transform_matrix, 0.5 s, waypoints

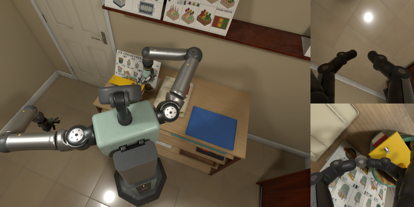R 474 -249 281, -2 2 -100, -19 98 2, 16, tips 0 -19 129, 23 87 141, 0 14 131, -23 92 138. L 419 545 52, 1 1 -100, -99 15 -1, 19, tips 0 19 145, 23 -102 129, 0 -17 147, -23 -103 129. Base. Camera -336 11 1327, 49 -20 -85, -34 -94 3
right matrix: -0.982 -0.187 -0.016 0.474 -0.187 0.982 0.019 -0.249 0.013 0.021 -1.000 0.281; gripper: 0.016; thumb: 0.000 -0.019 0.129; index: 0.023 0.087 0.141; middle: 0.000 0.014 0.131; ring: -0.023 0.092 0.138
left matrix: -0.153 -0.988 0.007 0.419 -0.988 0.153 0.009 0.545 -0.010 -0.005 -1.000 0.052; gripper: 0.019; thumb: 0.000 0.019 0.145; index: 0.023 -0.102 0.129; middle: 0.000 -0.017 0.147; ring: -0.023 -0.103 0.129
base: 0.000 0.000 0.000

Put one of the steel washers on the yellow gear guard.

right matrix: -0.944 -0.330 -0.016 0.478 -0.331 0.943 0.024 -0.186 0.007 0.028 -1.000 0.272; gripper: 0.001; thumb: 0.000 -0.015 0.127; middle: 0.000 0.009 0.129
left matrix: -0.153 -0.988 0.007 0.420 -0.988 0.153 0.009 0.545 -0.010 -0.006 -1.000 0.052; index: 0.023 -0.102 0.130; middle: 0.000 -0.018 0.147; ring: -0.023 -0.103 0.128
